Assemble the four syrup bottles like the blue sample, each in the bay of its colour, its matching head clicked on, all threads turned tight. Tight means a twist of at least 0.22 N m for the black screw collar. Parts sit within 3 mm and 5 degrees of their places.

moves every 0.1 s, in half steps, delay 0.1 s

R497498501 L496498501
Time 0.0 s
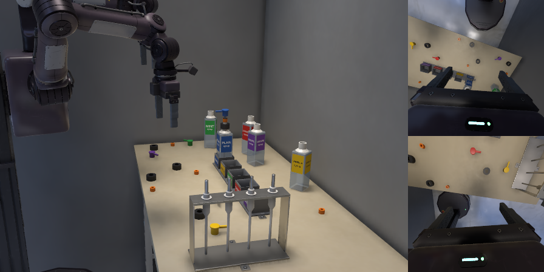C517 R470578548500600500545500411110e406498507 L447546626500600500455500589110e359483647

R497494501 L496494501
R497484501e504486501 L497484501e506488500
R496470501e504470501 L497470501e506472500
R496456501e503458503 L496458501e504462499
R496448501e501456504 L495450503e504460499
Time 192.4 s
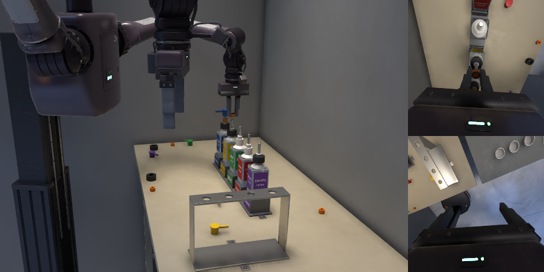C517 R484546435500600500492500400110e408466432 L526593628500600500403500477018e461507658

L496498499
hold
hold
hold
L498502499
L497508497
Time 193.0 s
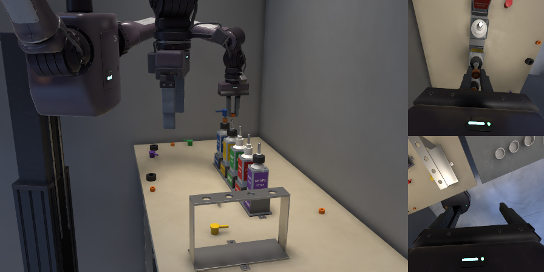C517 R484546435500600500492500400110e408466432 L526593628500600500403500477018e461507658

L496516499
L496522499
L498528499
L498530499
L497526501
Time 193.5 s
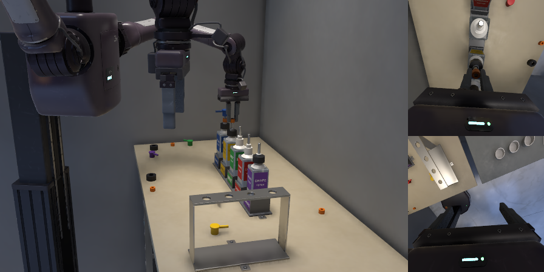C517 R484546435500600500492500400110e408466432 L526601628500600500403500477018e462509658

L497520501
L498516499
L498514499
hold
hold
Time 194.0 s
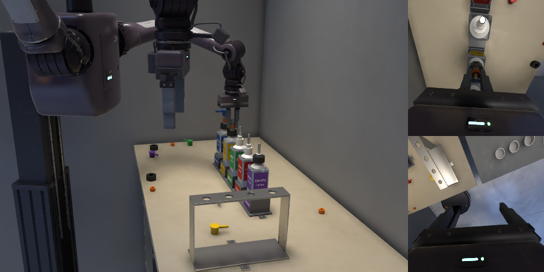C517 R484546435500600500492500400110e408466432 L526605628500600500403500477018e463510658

hold
hold
L496500501
hold
hold
hold
L497500501500500500528
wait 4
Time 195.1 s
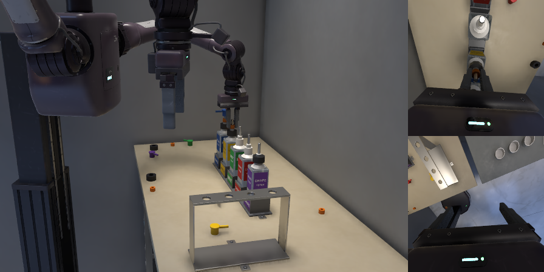C517 R484546435500600500492500400110e408466432 L526605628500600500403500477025e463510658

hold
hold
hold
L498488499
L498472499
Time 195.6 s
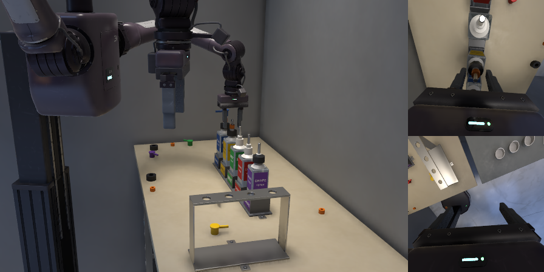C517 R484546435500600500492500400110e408466432 L526603628500600500403500477046e463510658

L496450494
L494426486500504500500e497474497
L491428462500512500500e506468489
L487450429500522500500e522472478
L484478405500528500500e534468467
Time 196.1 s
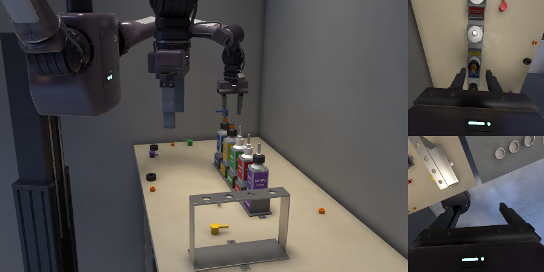C517 R484546435500600500492500400110e408466432 L524589619500600500401500486046e462504657

L484498394500530500500e543470457
L480512391500530500500e549484453
L480520393500532500500e553492448
L481522395500532500500
L479526395498530499500
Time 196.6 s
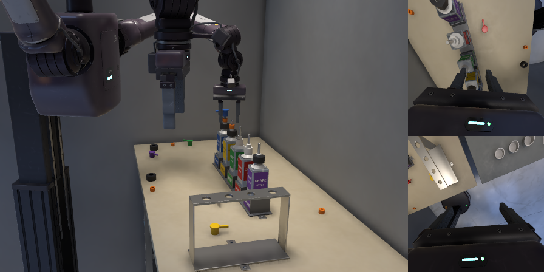C517 R484546435500600500492500400110e409466432 L520592590500600501401500516046e475499644

L481528395498530499500
L482530398500530500500
L483532396500532500500
L481534397497532501500e543512417
L482536400498530499500e538510409
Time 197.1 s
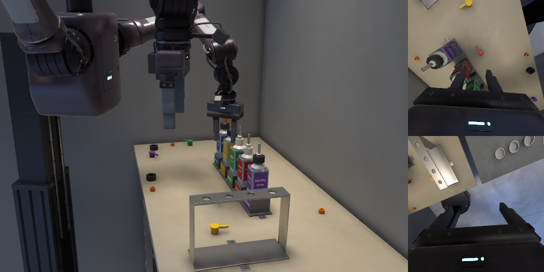C517 R485546434500600500492500400110e408466432 L515601561500600501410500544046e488501623

L481538402498530499500e533522410
L483542402498530499500e529536411
L484546405498530499500e522540411
L483552408500532500500
L484560413500532500500
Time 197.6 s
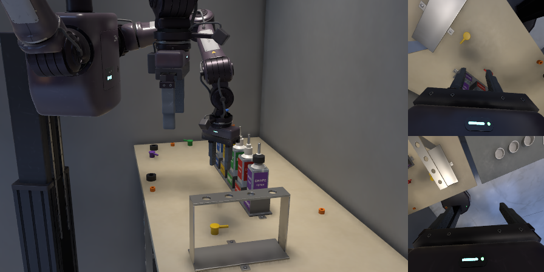C517 R484546434500600500492500400110e408466432 L510614534500600501427499568046e495510597

L485570422498530499500
L489582438498530499500
L491588455499528497500
L493590475499524497500
L497576491498516499500
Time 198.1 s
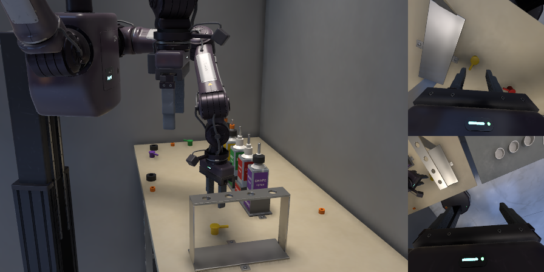C517 R484546434500600500492500400110e408466432 L507639517500600500450500586046e493524577

L498550499
L499526502
hold
hold
hold
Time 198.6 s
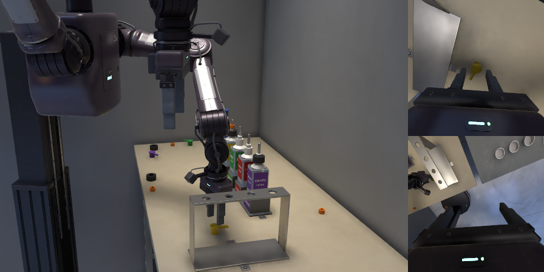C517 R484546434500600500492500400110e408466432 L507644517500600500451500587046e492529575

hold
hold
L499498504
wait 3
L497506503
L496514505
L497520503
L497524503
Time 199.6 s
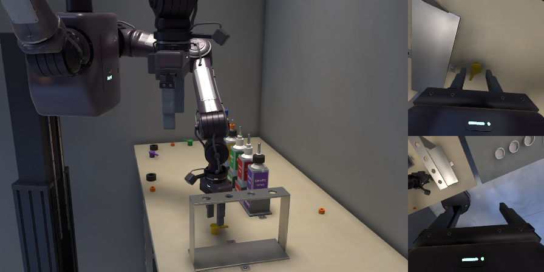C517 R484546435500600500492500400110e408466432 L507647517500600500451500587046e491531574

L497526501
L497524501
L497520501
L499514502
L497506503
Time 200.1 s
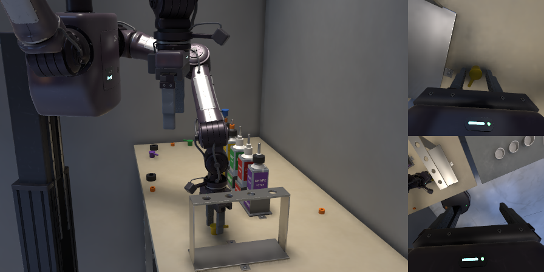C517 R484546434500600500492500400110e408466432 L507653517500600500451500587046e490535572

hold
L499498502
hold
L497498501500500500460
L497498501500500500460
L499498502500500500460
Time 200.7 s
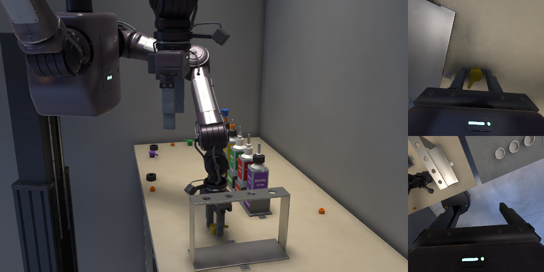C517 R484546434500600500492500400110e408466432 L507654517500600500451500587046e490535572

hold
L497500503500500500460
L497498503500500500471
L497496503
L499484502
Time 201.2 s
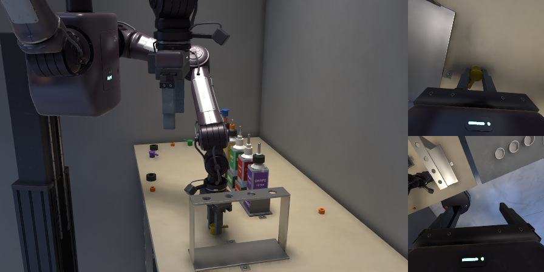C517 R484546434500600500492500400110e408466432 L507653517500600500451500587027e490535572

L499464502501498498500
L499436504501486498500
L498412508500472500500
L500400515499452502500
L501398521499438502500
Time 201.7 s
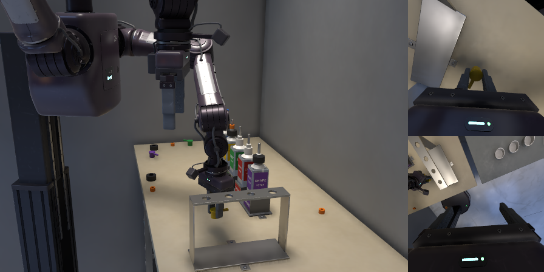C517 R484546434500600500492500400110e408466432 L507632519500600500429500570027e494524580

L502402532500432500500
L505408544500430500500
L508418559502430501500
L508428572502430501500e498456571
L509438583500430500500e492454577
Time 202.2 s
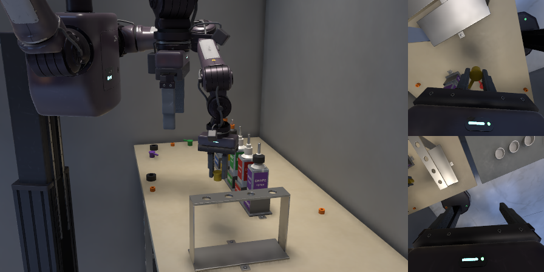C517 R484546435500600500492500400110e408466432 L510611532501600500402500518027e495513598

L512446588500430500500e486456575
L512454592499432502500e480460575
L512460594499432502500e474458574
L513464597500430500500e470470572
L513466597502430501500
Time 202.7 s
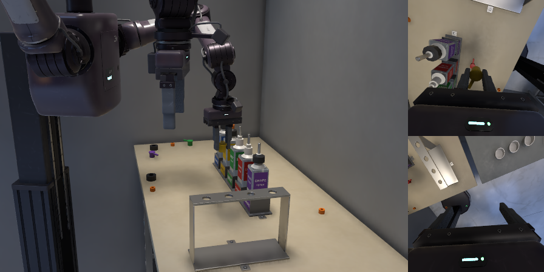C517 R484546435500600500492500400110e408466432 L514598557500600500412500453027e489502621

L512472599502432501500e465488571
L514474601500432500500e458478566
L514476601500430500500
L514476599500430500500
L514478601500432500500
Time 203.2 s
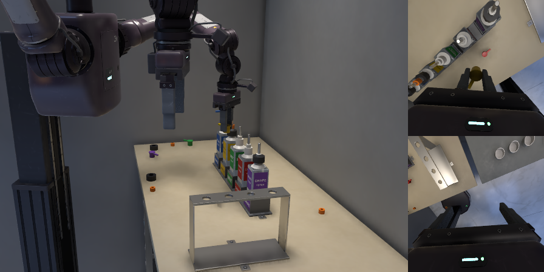C517 R484546435500600500492500400110e408466432 L518591584500600500460500408027e477500641

L514482601502432501500e458498547
L514484601502430501500e461492536
L514484599502432501500e461498536
L514488601500432500500e464508533
L514494601501434498500
